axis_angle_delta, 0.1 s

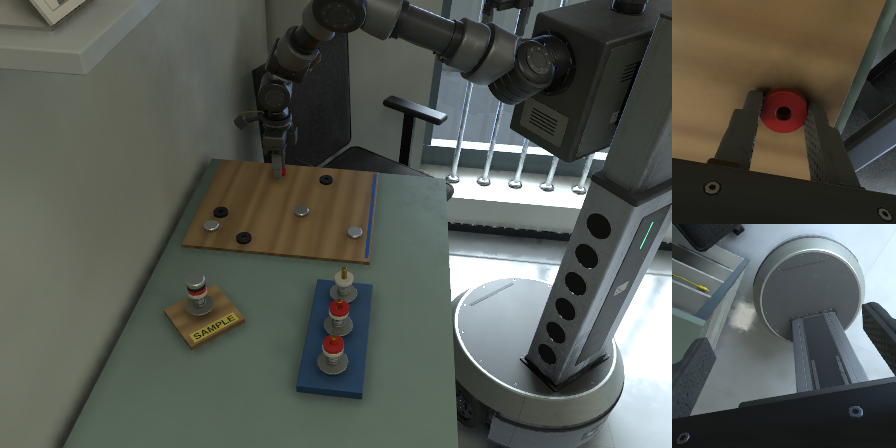R 312 55 1075, 0 0 -100, 0 -100 0, 110. L 432 617 804, 0 0 -100, 78 -63 0, 32. Base. Camera -642 1152 1616, 64 -42 -64, -53 -85 2

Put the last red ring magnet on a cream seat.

right position: 0.0 0.0 0.0
left position: -2.3 0.6 1.6; rotation: -0.65 -0.76 0.00 0.1; gripper: 2.6
base: 0.0 0.0 0.0
